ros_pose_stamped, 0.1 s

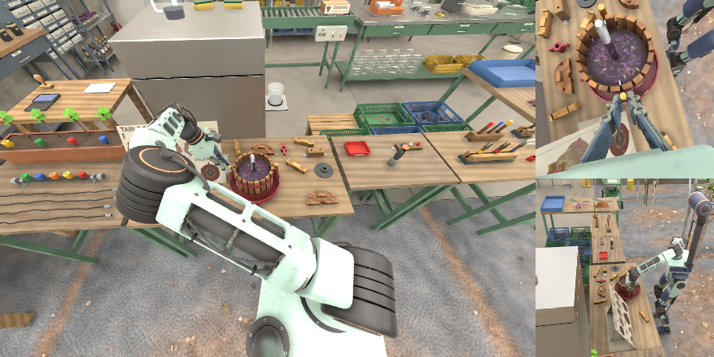R 432 381 945, 9 -39 -92, -98 -20 -1, 15. Base. Camera -9 145 1540, 56 8 -82, 14 -99 0
pose: {position: {x: 0.4322, y: 0.3808, z: 0.9449}, orientation: {x: 0.758, y: -0.620, z: 0.161, w: 0.123}}
gripper: {position: 0.0146}
base: {forward: 0.0000, left: 0.0000, turn_left: 0.000}

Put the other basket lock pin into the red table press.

gripper: {position: 0.0338}
